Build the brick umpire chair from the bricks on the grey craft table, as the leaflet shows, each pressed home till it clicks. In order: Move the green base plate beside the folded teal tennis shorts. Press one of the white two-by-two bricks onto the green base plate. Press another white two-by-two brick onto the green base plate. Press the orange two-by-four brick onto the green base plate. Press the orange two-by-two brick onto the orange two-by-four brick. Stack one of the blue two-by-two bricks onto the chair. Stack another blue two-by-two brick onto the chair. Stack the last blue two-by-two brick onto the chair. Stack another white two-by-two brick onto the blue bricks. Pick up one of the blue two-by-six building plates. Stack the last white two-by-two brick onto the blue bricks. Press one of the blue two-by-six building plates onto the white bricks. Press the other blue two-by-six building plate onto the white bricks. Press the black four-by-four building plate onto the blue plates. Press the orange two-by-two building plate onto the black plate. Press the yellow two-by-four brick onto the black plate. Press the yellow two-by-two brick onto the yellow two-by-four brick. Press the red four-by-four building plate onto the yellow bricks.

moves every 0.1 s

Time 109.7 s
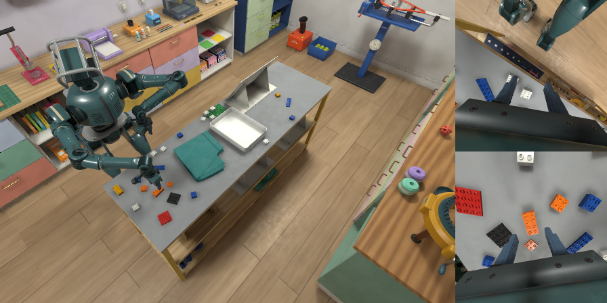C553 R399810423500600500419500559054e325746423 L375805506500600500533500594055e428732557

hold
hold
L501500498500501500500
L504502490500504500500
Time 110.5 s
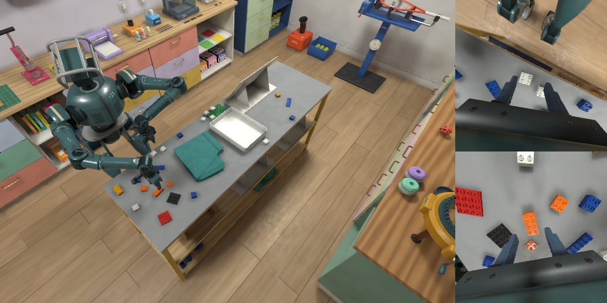C553 R399810423500600500419500559054e325746423 L380813493500600501549500587055e427737550

L505521483499509500500
L503511491
L501504498
hold
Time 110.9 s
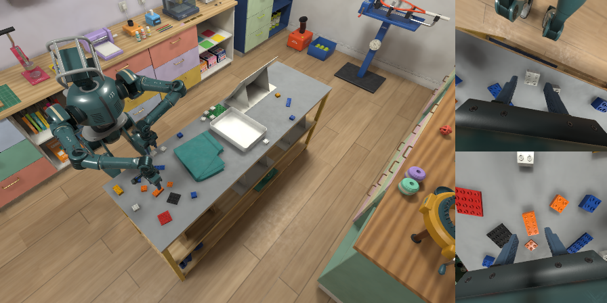C553 R399810423500600500419500559054e325746423 L381818490500600500554500584055e426741547

L500500500500500500500
hold
hold
L501509501
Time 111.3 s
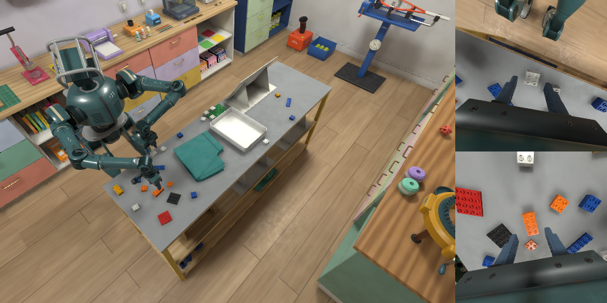C553 R399810423500600500419500559054e325746423 L381818490500600500555500584055e426741546

L502518501e500507498
L502519501
L500514500
L500509500
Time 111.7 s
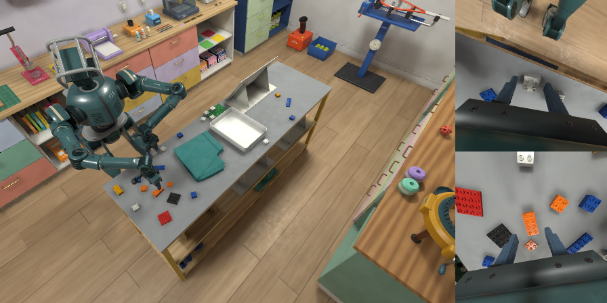C553 R399810423500600500419500559054e325746423 L382826491500600500555500584055e426744546

L500505499
hold
L500500500
L500500500500500500468
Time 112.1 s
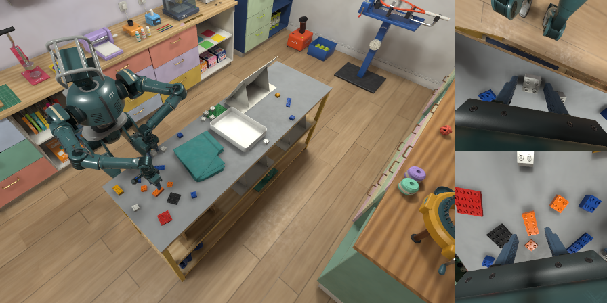C553 R399810423500600500419500559054e325746423 L382827491500600500555500584055e426745545

L500500500
hold
hold
hold
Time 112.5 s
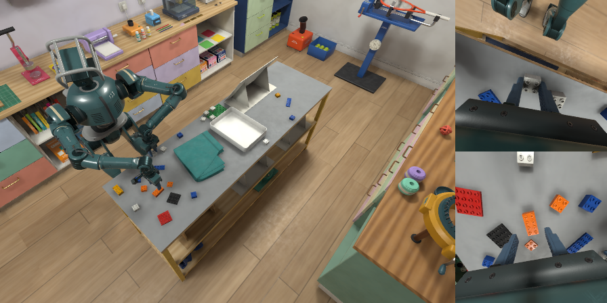C553 R399810423500600500419500559054e325746423 L382827491500600500554500584031e426745545

hold
hold
L500500500500500500492
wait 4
L500492500
L502483502500497500500
L512475510500486500500
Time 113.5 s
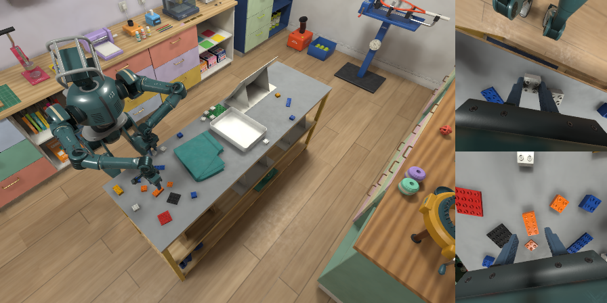C553 R399810423500600500419500559054e325746423 L382823491500600500553500585031e427743547

L523471520500474500500
L532477529500468500500e507487549
L539487535501466500500e505492557
L542494536501467500500e501499559
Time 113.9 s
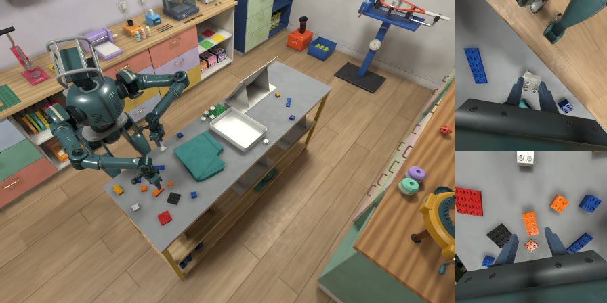C553 R399810423500600500419500559054e325746423 L395813503500600499510501599031e429738568

L544497537501466500500e496503558
L543500538501466500500e492506557
L543500537500465500500e488507554
L543501537501465500500
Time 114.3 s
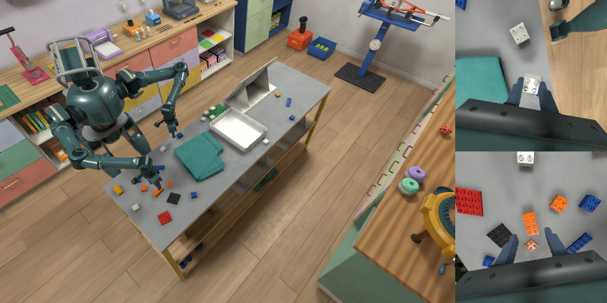C553 R399810423500600500419500559054e325745423 L414812520499600499458500591031e425740593

L543501537501466500500
L543500536501466499500
L543499537501466499500
L543500537500467500500
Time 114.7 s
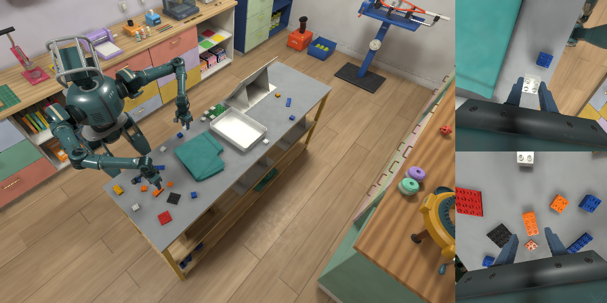C553 R399811423500600500419500559054e325745423 L433812537499600500418500557031e417744610

L543501537500466500500
L543500537501465500500
L544500537501466499500
L543500536501467499500
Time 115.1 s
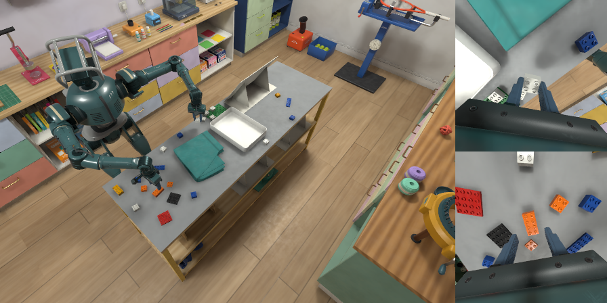C553 R399810423500600500419500559054e325745423 L452813555499600500400499508031e412746617

L544500536500466500500
L544501537500465500500
L542502536501466499500
L539503533501469499500
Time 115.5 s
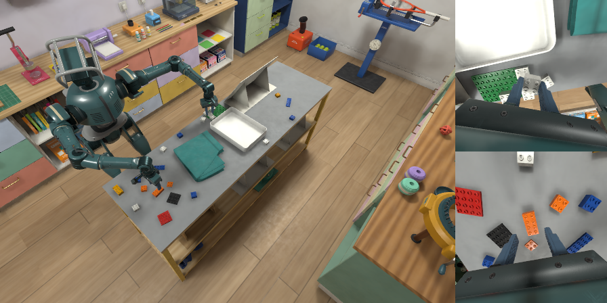C553 R399810423500600500419500559054e325745423 L470813572499600500410499456031e412746617

L535506529500473500500
L526511521500478500500
L517513513501484499500
L508508506501492499500
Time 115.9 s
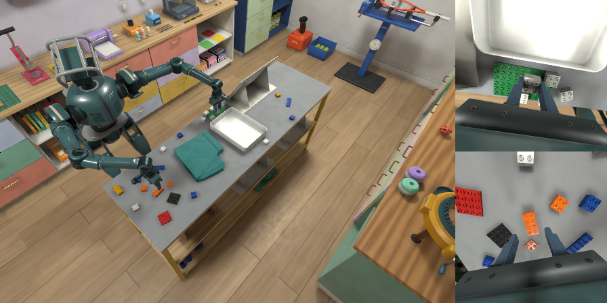C553 R399810423500600500419500559054e325745423 L481816582499600500429499429031e415747613

hold
hold
hold
L503502501
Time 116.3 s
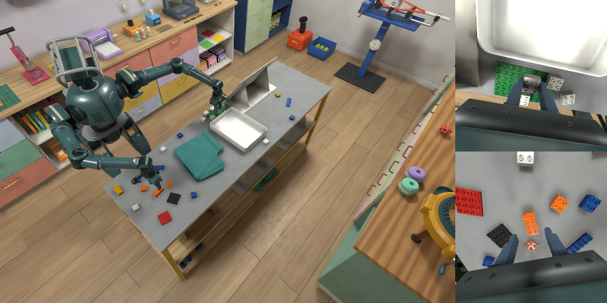C553 R399810423500600500419500559054e325745423 L482818583500600500432500426031e415747613

L505504503500501500500
L504507502
L501510501
L500512500
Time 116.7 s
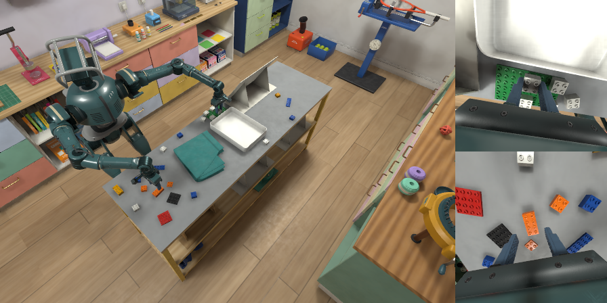C553 R399810423500600500419500559054e325745423 L484821584500600500432500427031e416747611

L500511500
L500506500
hold
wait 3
L500500500
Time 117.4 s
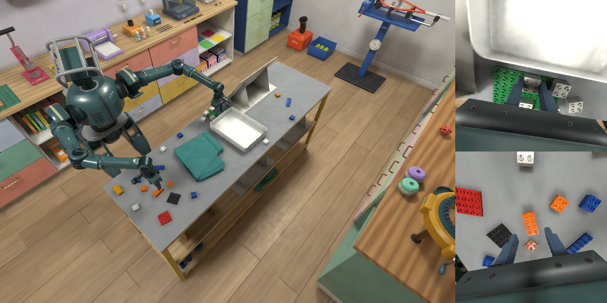C553 R399810423500600500419500559054e325745423 L484823584500600500432500427031e417748611

L500501500500500499500
L500502500
L499503501
L499506500
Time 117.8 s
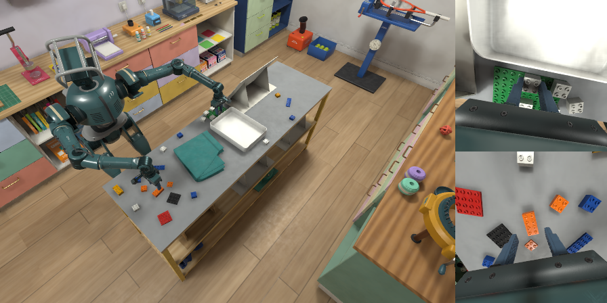C553 R399810423500600500419500559054e325745423 L484824584501600500432501427031e416748611

L499509500
L499512500
L499514500
hold
L499514501
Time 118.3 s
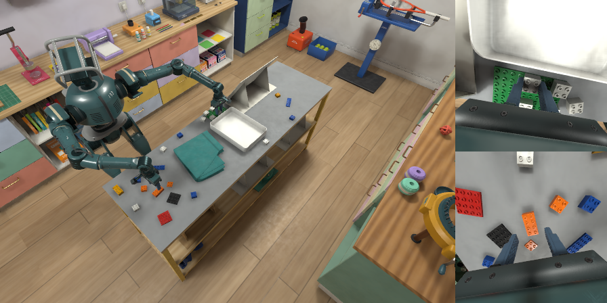C553 R398810423500600500419500559054e325745423 L484824584501600500432501427031e417748611

hold
hold
L499508501
L499503501
L499500500
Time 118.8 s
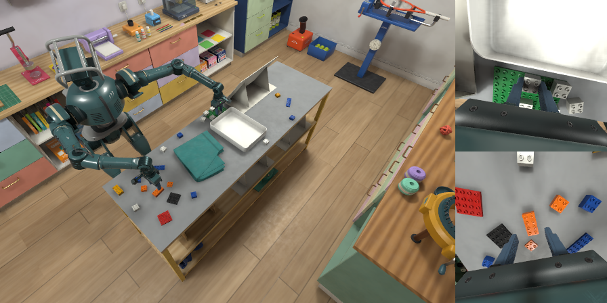C553 R399811423500600500419500559054e325745423 L484824584501600500432501427031e416748611

L499498500
L500497500
hold
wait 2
L500501501
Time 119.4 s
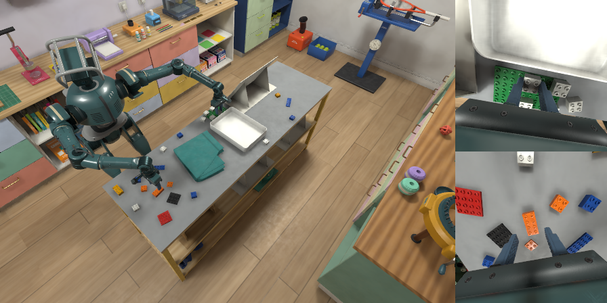C553 R399810423500600500419500559054e325745423 L484823584501600500432501427031e416748611

L499502501
L499504500
L500505500
L500506500
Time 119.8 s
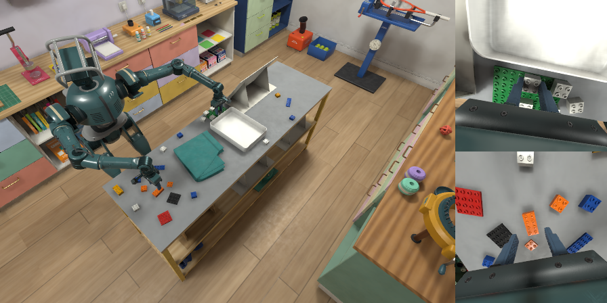C553 R399810423500600500419500559054e325745423 L484824584501600500432501427031e416748611

L500508500
L500510500
L500511500
hold
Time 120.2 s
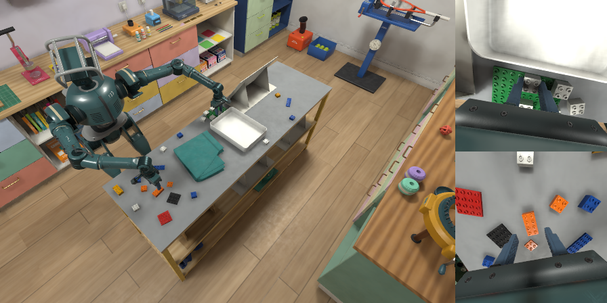C553 R398810423500600500419500559054e325745423 L484825584501600500432501427031e416748611

hold
R502509500 L500505500
R503516500 L500501501501500501512
R502518500 L500500500
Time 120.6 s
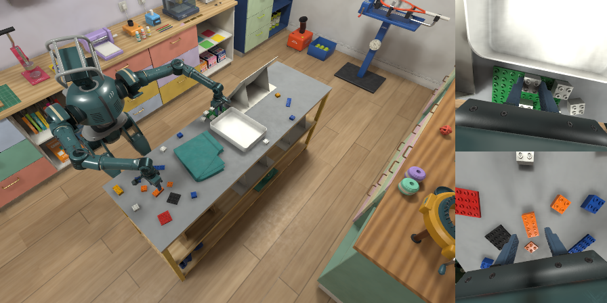C553 R399814423500600500419499559054e325747424 L484825584501600501432501427036e416749611

R501515500 L500497500
R501508500 L500487500499500500500
L500477500
L500468500
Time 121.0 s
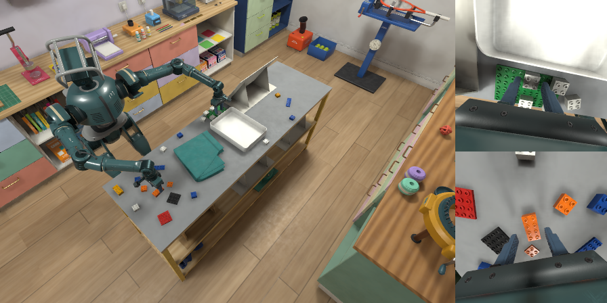C553 R399818423500600500419500559054e326749424 L484821584501600500432500427043e415748612

L500464500
L500468500
L500477501500500501512
R500501500 L500488501
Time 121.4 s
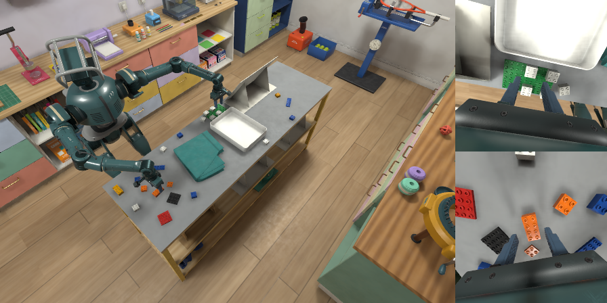C553 R399818423500600500419500559054e326749424 L483806584500600500432500427043e414746614

L500496500500500500500
hold
hold
hold
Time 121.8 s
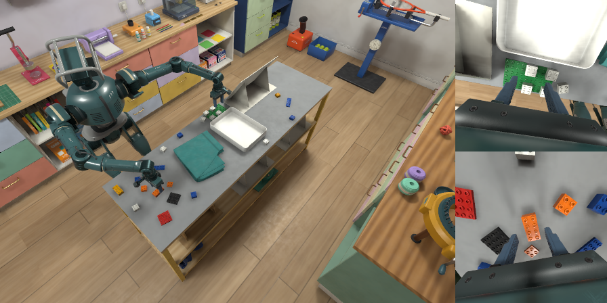C553 R399818423500600500419500559054e326749424 L483805584500600500432500427055e414746614

R498509500
R497518499500499500500
R498519499
R500513500
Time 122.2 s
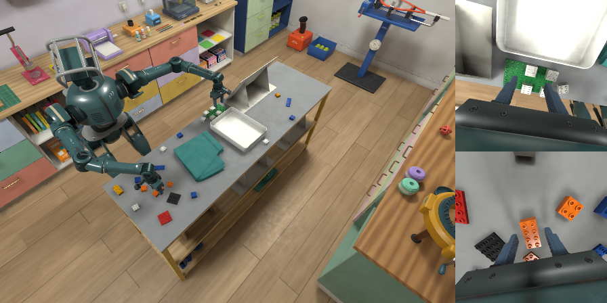C553 R399824422500600500419499559054e326752424 L483805584500600500432500427055e414746614

R500508500
R500505499
hold
hold
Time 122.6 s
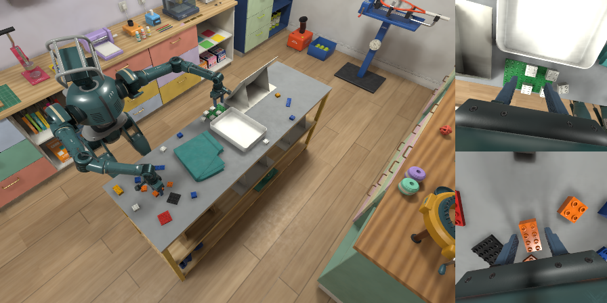C553 R399826422500600500419499559054e326754425 L483805584500600500432500427055e414746614

R500500500500500500468
hold
hold
hold
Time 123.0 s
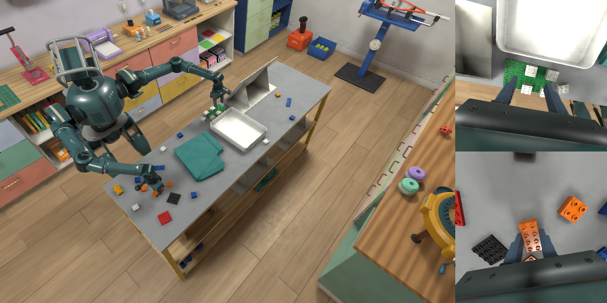C553 R399826422500600500419500559031e326754425 L483805584500600500432500427055e414746614

hold
hold
R500500500500500500491
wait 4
R500493500 L494491491500501500500
R498484500 L487483481500503500500
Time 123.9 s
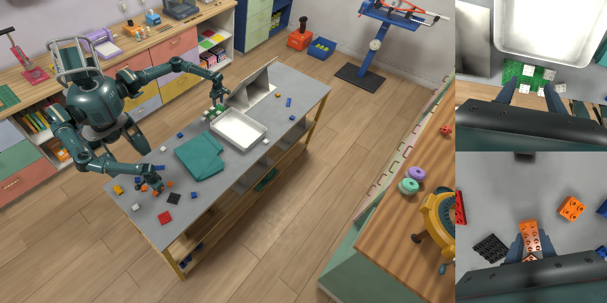C553 R399824422500600500419499558030e326753425 L482802581500600500431500427055e414746614

R487473500500498500500 L478485469500505500500
R474465500500497500500 L470493459500505500500
R462464499500496500500 L465499452500506500500
R454469500501496501500 L464502449500506500500
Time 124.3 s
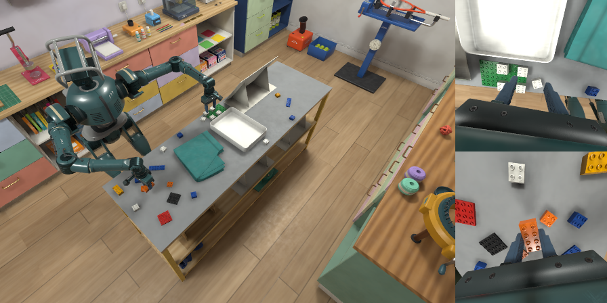C553 R388812422500600500417501555030e314745416 L471800565501600500426500433055e414745615

R450473500501496501500 L463504448500506501500
R449475499501495501500 L463505449500506501500
R448475499501495501500e473493491 L464505449499506500500e512491479
R447475500500496501500e447486491 L463506448499506500500
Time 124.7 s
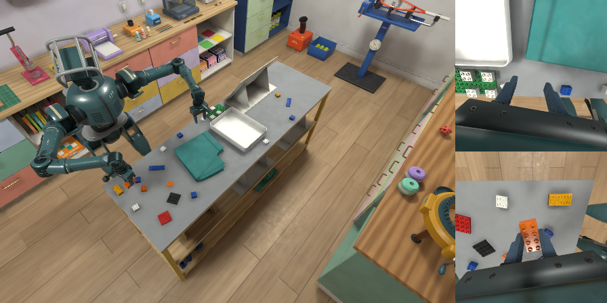C553 R364799421499600500412499548030e293739408 L453802539501600500419501441055e418744608

R446476499500496499500 L464505448500506500500
R447477499501496500500 L463506449500507501500
R452480500501496501500 L464505449500507501500e514494461
R457485500500496501500 L464505449500506501500
